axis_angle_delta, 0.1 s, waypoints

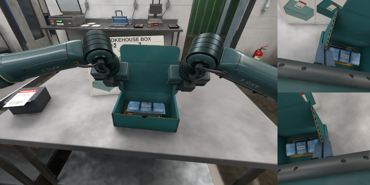R 519 -107 158, 60 1 -80, 2 -100 0, 2. L 524 122 159, 60 -1 -80, -1 -100 0, 2. Base. Head 5 36. Camera 116 7 412, 81 7 -58, 8 -100 0

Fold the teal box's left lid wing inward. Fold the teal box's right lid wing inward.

right position: -2.2 0.3 -3.1; rotation: 0.08 -0.99 -0.14 19.2; gripper: 0.0
left position: -2.1 -0.2 -3.4; rotation: 0.01 -0.99 0.17 19.4; gripper: 0.0
base: 0.0 0.0 0.0
head: 0.2 0.0
